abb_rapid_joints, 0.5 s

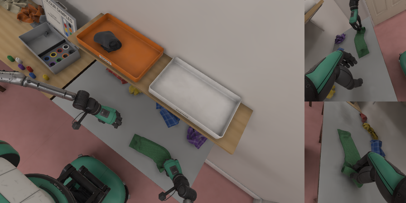R joints 41 83 -55 107 109 -40 -51, 446 -311 40, 3 4 -100, 57 82 5, 2, tips 15 35 126, 22 53 126, 3 52 127, -12 47 122, -27 49 109. L joints -54 133 52 119 107 -30 -12, 434 56 142, -1 0 -100, -34 94 0, 49, tips 15 -15 124, 21 -79 126, 4 -79 126, -13 -80 122, -27 -82 109. Torso joints 224. Base. Camera 322 -179 978, 38 15 -91, 58 -81 11
T_ROB_R: MoveAbsJ [41.4,83.3,-54.7,106.7,109.3,-40.0,-50.7], vmax, fine, tool0;
T_ROB_R: g_MoveTo 2.1;
T_ROB_R: Set_thumb [15.3,35.4,125.6];
T_ROB_R: Set_index [22.0,52.8,126.4];
T_ROB_R: Set_middle [2.9,52.2,126.7];
T_ROB_R: Set_ring [-12.5,47.4,122.3];
T_ROB_R: Set_little [-27.1,48.6,109.1];
T_ROB_L: MoveAbsJ [-54.3,133.2,52.1,118.6,106.9,-30.1,-11.9], vmax, fine, tool0;
T_ROB_L: g_MoveTo 49.4;
T_ROB_L: Set_thumb [14.7,-14.8,124.3];
T_ROB_L: Set_index [20.6,-79.1,125.7];
T_ROB_L: Set_middle [4.2,-79.2,125.7];
T_ROB_L: Set_ring [-12.7,-79.8,121.5];
T_ROB_L: Set_little [-27.4,-82.3,109.4];
Set_torso [224.2];
Set_base [0.0,0.0,0.0];

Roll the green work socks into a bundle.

T_ROB_R: MoveAbsJ [52.2,71.3,-55.0,104.8,87.8,-64.8,-36.3], vmax, fine, tool0;
T_ROB_R: g_MoveTo 0.0;
T_ROB_R: Set_thumb [21.7,84.8,97.6];
T_ROB_R: Set_index [17.7,25.1,112.4];
T_ROB_R: Set_middle [5.4,35.7,117.8];
T_ROB_R: Set_ring [-12.3,46.6,121.9];
T_ROB_R: Set_little [-27.0,48.6,109.1];
T_ROB_L: MoveAbsJ [-54.4,133.2,52.1,118.5,107.0,-30.1,-11.9], vmax, fine, tool0;
T_ROB_L: g_MoveTo 49.7;
T_ROB_L: Set_thumb [14.8,-14.5,124.3];
T_ROB_L: Set_index [20.6,-79.2,125.7];
T_ROB_L: Set_middle [4.2,-79.3,125.7];
T_ROB_L: Set_ring [-12.7,-79.6,121.5];
T_ROB_L: Set_little [-27.3,-82.4,109.4];
Set_base [0.0,-0.1,0.0];
